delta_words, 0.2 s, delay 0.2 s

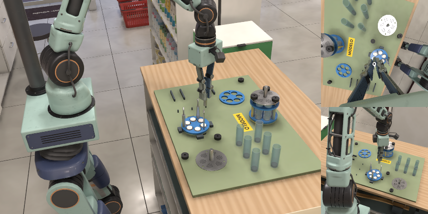R 104 666 1044, 0 100 1, -75 0 -66, 10. Base. Camera 832, -4 56 83, 100 7 0

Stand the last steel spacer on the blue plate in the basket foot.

R left 4 up 3 near 26 tipaway 0 close 4 B500500500
